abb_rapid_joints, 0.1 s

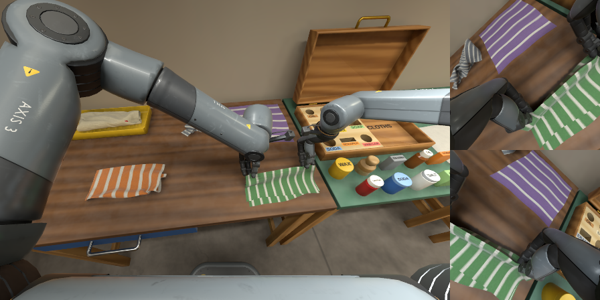R joints 95 83 -118 100 -79 52 -159, 466 -285 902, -51 -7 -86, 85 11 -51, 0, tips 15 39 124, 24 49 124, 6 50 124, -13 47 121. L joints 107 27 -107 108 93 -56 106, 428 -95 905, -51 -6 -86, -85 -10 51, 0, tips 16 -37 123, 24 -50 125, 6 -49 124, -13 -47 121. Torso joints 668. Base. Head 0 52. Camera 125 0 1415, 62 0 -79, 0 -100 0
T_ROB_R: MoveAbsJ [94.5,82.7,-118.1,100.4,-78.8,51.7,-158.7], vmax, fine, tool0;
T_ROB_R: g_MoveTo 0.0;
T_ROB_R: Set_thumb [15.5,38.5,123.6];
T_ROB_R: Set_index [23.7,49.2,124.5];
T_ROB_R: Set_middle [5.6,50.4,124.0];
T_ROB_R: Set_ring [-12.6,47.5,120.7];
T_ROB_L: MoveAbsJ [106.7,27.1,-107.5,108.4,93.1,-55.8,105.5], vmax, fine, tool0;
T_ROB_L: g_MoveTo 0.0;
T_ROB_L: Set_thumb [16.1,-37.0,123.2];
T_ROB_L: Set_index [23.7,-49.9,124.7];
T_ROB_L: Set_middle [5.6,-48.9,124.2];
T_ROB_L: Set_ring [-12.6,-47.5,120.9];
Set_torso [667.7];
Set_base [0.0,0.0,0.0];
Set_head [0.1,52.0];

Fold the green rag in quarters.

T_ROB_R: MoveAbsJ [92.6,80.0,-117.7,97.4,-78.6,49.6,-159.0], vmax, fine, tool0;
T_ROB_R: Set_thumb [21.1,68.4,109.7];
T_ROB_R: Set_index [21.8,32.2,116.2];
T_ROB_R: Set_middle [5.6,42.2,119.8];
T_ROB_R: Set_ring [-13.1,47.9,120.4];
T_ROB_L: MoveAbsJ [105.9,25.6,-109.5,106.3,91.3,-54.0,105.5], vmax, fine, tool0;
T_ROB_L: Set_thumb [20.1,-65.2,111.2];
T_ROB_L: Set_index [22.7,-32.2,116.8];
T_ROB_L: Set_middle [5.6,-41.0,119.9];
T_ROB_L: Set_ring [-12.4,-47.0,120.7];
Set_base [0.1,0.0,0.0];
Set_head [0.2,51.9];
